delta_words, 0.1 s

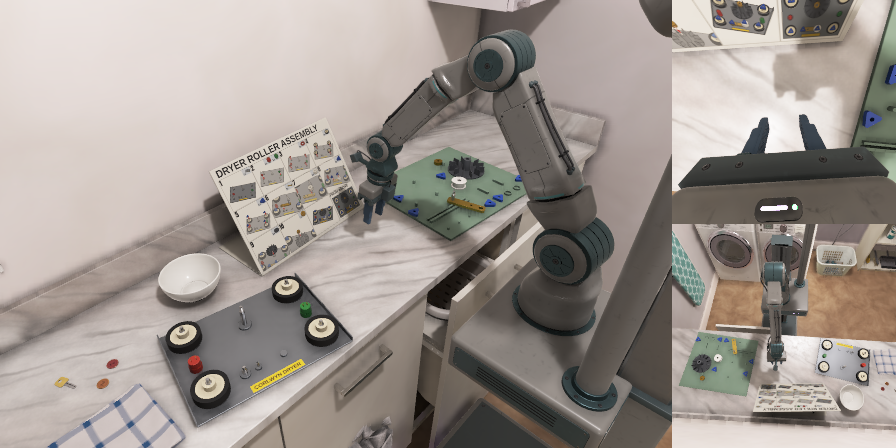R 76 733 1052, -11 99 9, 65 0 76, 43. Base. Camera 821, -2 59 81, 100 4 0

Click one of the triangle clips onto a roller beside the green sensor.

R right 45 away 37 tipnear 2 tipright 2 B500500500
